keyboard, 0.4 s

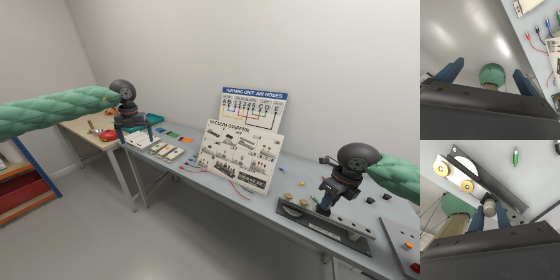R 428 455 327, 0 100 0, 95 0 31, 26. L -328 313 548, 0 100 0, 99 0 16, 110. Base. Camera 572, 0 50 87, 100 0 0

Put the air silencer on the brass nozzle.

R> a1 e46 x26
